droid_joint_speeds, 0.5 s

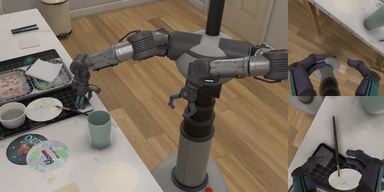R joints 119 -4 -64 102 -117 64 98, 277 -392 59, 0 0 -100, 100 -5 0, 35, tips 0 -25 84, 8 22 85, -8 22 85. L joints 121 14 76 119 87 58 4, 284 -51 116, 36 -31 -88, -31 -93 20, 35, tips 0 25 84, 8 -22 85, -8 -22 85. Torso joints 229. Camera 1152 76 881, -75 -21 -62, -29 96 2

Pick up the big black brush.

[-0.08, 0.07, 0.06, -0.02, 0.07, -0.08, -0.05, 0.72, 0.000, 0.007, 0.001, 0.000, -0.003, 0.001, 0.000, -0.003, 0.001, 0.09, 0.18, 0.08, 0.23, -0.59, -0.22, 0.08, 0.65, 0.000, 0.000, 0.001, 0.000, -0.001, 0.001, 0.000, -0.001, 0.001, 0.000]
